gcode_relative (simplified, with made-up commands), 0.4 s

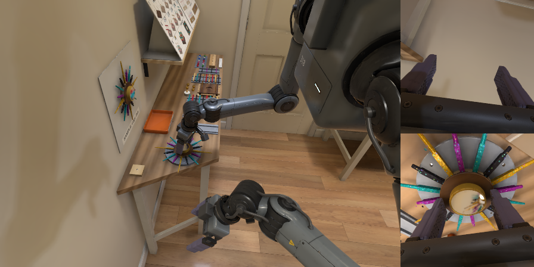R 429 -225 47, 18 -8 -98, 38 92 0, 72. L 330 210 156, 56 0 -83, 0 100 0, 94. Base. Camera 305 520 794, 5 -74 -67, -100 -9 3

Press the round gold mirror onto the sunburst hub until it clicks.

T1 G91 G1 X-34.1 Y-37.6 Z54.3 A0.0 B0.0 C0.0 S93.5
